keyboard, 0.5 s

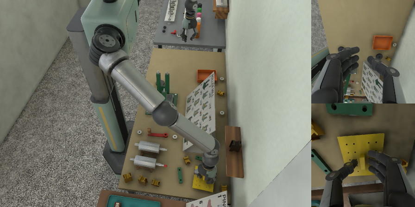R 204 1242 472, 0 100 0, 97 0 -24, 25, tips 0 -23 145, 23 20 146, 0 20 146, -23 20 146. L 172 953 1297, 0 100 -1, 99 0 -15, 20, tips 0 20 145, 23 -18 147, 0 -18 147, -23 -18 147. Base. Camera 1277, -4 78 62, 100 5 0

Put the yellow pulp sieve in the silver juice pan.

R> f2 x9 thumb 0 6 0 index 0 -4 1 middle 0 -4 1 ring 0 -4 1
